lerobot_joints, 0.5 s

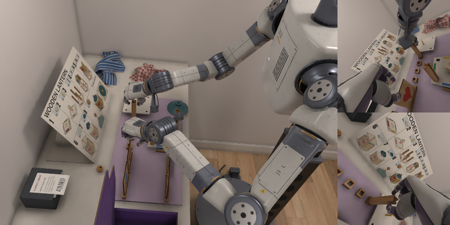R joints 26 11 -40 90 -15 -82 31, 591 -136 131, 6 -37 -93, 100 1 6, 16, tips 15 25 124, 15 68 125, 6 44 74, -10 40 66, -22 39 59. L joints 34 36 -52 102 40 -49 7, 559 86 171, 16 -8 -98, -72 68 -17, 19, tips 15 -23 125, 15 -71 125, 7 -43 74, -10 -40 66, -21 -39 59. Torso joints 856. Base. Camera 477 733 997, -3 -69 -72, -100 -4 8
{"right_j1.pos": 25.7, "right_j2.pos": 11.2, "right_j3.pos": -40.5, "right_j4.pos": 89.7, "right_j5.pos": -15.2, "right_j6.pos": -81.6, "right_j7.pos": 31.4, "right_grip.pos": 17, "right_thumb_x.pos": 15.2, "right_thumb_y.pos": 24.7, "right_thumb_z.pos": 124.0, "right_index_x.pos": 15.5, "right_index_y.pos": 68.0, "right_index_z.pos": 125.4, "right_middle_x.pos": 6.5, "right_middle_y.pos": 44.0, "right_middle_z.pos": 73.8, "right_ring_x.pos": -9.8, "right_ring_y.pos": 40.1, "right_ring_z.pos": 65.9, "right_little_x.pos": -21.6, "right_little_y.pos": 39.2, "right_little_z.pos": 59.1, "left_j1.pos": 33.8, "left_j2.pos": 35.9, "left_j3.pos": -51.9, "left_j4.pos": 101.8, "left_j5.pos": 39.6, "left_j6.pos": -49.2, "left_j7.pos": 7.0, "left_grip.pos": 20, "left_thumb_x.pos": 14.7, "left_thumb_y.pos": -23.1, "left_thumb_z.pos": 124.8, "left_index_x.pos": 15.0, "left_index_y.pos": -70.7, "left_index_z.pos": 125.1, "left_middle_x.pos": 6.7, "left_middle_y.pos": -42.9, "left_middle_z.pos": 73.5, "left_ring_x.pos": -9.8, "left_ring_y.pos": -40.3, "left_ring_z.pos": 65.9, "left_little_x.pos": -21.5, "left_little_y.pos": -38.6, "left_little_z.pos": 59.2, "t1.pos": 856.3, "forward.pos": 0.0, "left.pos": 0.0, "turn_left.pos": 0.0}

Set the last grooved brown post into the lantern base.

{"right_j1.pos": 25.7, "right_j2.pos": 11.2, "right_j3.pos": -40.4, "right_j4.pos": 89.4, "right_j5.pos": -15.2, "right_j6.pos": -81.3, "right_j7.pos": 31.5, "right_grip.pos": 7, "right_thumb_x.pos": 15.3, "right_thumb_y.pos": 30.3, "right_thumb_z.pos": 124.0, "right_index_x.pos": 16.0, "right_index_y.pos": 58.5, "right_index_z.pos": 125.5, "right_middle_x.pos": 6.4, "right_middle_y.pos": 44.1, "right_middle_z.pos": 73.4, "right_ring_x.pos": -9.9, "right_ring_y.pos": 40.1, "right_ring_z.pos": 65.9, "right_little_x.pos": -21.4, "right_little_y.pos": 39.3, "right_little_z.pos": 59.1, "left_j1.pos": 33.8, "left_j2.pos": 35.9, "left_j3.pos": -51.9, "left_j4.pos": 101.8, "left_j5.pos": 39.6, "left_j6.pos": -49.2, "left_j7.pos": 7.0, "left_grip.pos": 20, "left_thumb_x.pos": 14.7, "left_thumb_y.pos": -23.2, "left_thumb_z.pos": 124.8, "left_index_x.pos": 14.7, "left_index_y.pos": -70.8, "left_index_z.pos": 125.3, "left_middle_x.pos": 6.7, "left_middle_y.pos": -43.0, "left_middle_z.pos": 73.7, "left_ring_x.pos": -9.8, "left_ring_y.pos": -40.6, "left_ring_z.pos": 65.8, "left_little_x.pos": -21.3, "left_little_y.pos": -38.6, "left_little_z.pos": 59.3, "t1.pos": 856.3, "forward.pos": 0.0, "left.pos": -0.1, "turn_left.pos": 0.0}
